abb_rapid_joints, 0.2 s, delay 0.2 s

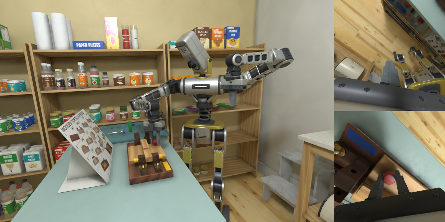R joints 63 43 -67 100 71 -96 54, 452 -200 76, 0 0 -100, 5 100 0, 28. L joints 135 48 -118 113 -60 87 28, 380 200 288, 0 0 -100, -48 -88 0, 0. Torso joints 463. Base. Camera 1285 192 439, -92 -35 -20, -34 94 -4
T_ROB_R: MoveAbsJ [63.0,43.5,-67.3,100.0,71.3,-96.2,54.3], vmax, fine, tool0;
T_ROB_R: g_MoveTo 28.1;
T_ROB_L: MoveAbsJ [135.3,47.9,-117.6,112.6,-60.5,86.9,28.0], vmax, fine, tool0;
T_ROB_L: g_MoveTo 0.0;
Set_torso [463.0];
Set_base [0.0,0.0,0.0];

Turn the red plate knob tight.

T_ROB_R: MoveAbsJ [60.3,42.4,-63.4,99.8,69.3,-98.8,102.5], vmax, fine, tool0;
T_ROB_R: g_MoveTo 0.1;
T_ROB_L: MoveAbsJ [135.4,47.9,-117.5,112.5,-60.4,87.1,27.9], vmax, fine, tool0;
Set_torso [462.0];
